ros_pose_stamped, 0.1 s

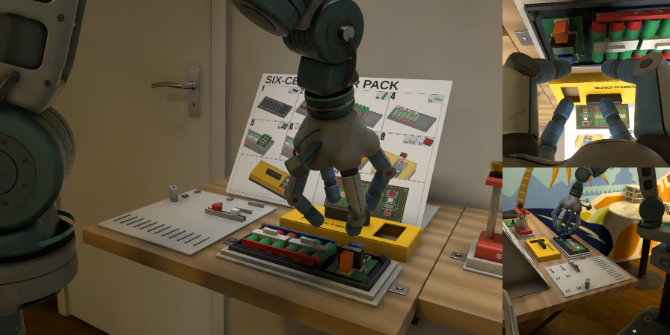R 361 -471 891, 36 -14 -92, 87 41 28, 57, tips 0 -38 157, 38 0 157, 0 38 158, -38 0 157. Base. Camera -248 -485 1095, 94 23 -24, 24 -97 2
pose: {position: {x: 0.3615, y: -0.4715, z: 0.8908}, orientation: {x: 0.540, y: 0.818, z: 0.043, w: 0.192}}
gripper: {position: 0.0571}
thumb: {thumb_x: 0.0000, thumb_y: -0.0379, thumb_z: 0.1575}
index: {index_x: 0.0384, index_y: 0.0000, index_z: 0.1575}
middle: {middle_x: 0.0000, middle_y: 0.0382, middle_z: 0.1575}
ring: {ring_x: -0.0382, ring_y: 0.0000, ring_z: 0.1573}
base: {forward: 0.0000, left: 0.0000, turn_left: 0.000}

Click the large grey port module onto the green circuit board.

pose: {position: {x: 0.3914, y: -0.4248, z: 0.8946}, orientation: {x: 0.577, y: 0.795, z: 0.034, w: 0.184}}
gripper: {position: 0.0478}
thumb: {thumb_x: 0.0000, thumb_y: -0.0339, thumb_z: 0.1565}
index: {index_x: 0.0324, index_y: 0.0000, index_z: 0.1565}
middle: {middle_x: 0.0000, middle_y: 0.0322, middle_z: 0.1565}
ring: {ring_x: -0.0332, ring_y: 0.0000, ring_z: 0.1563}
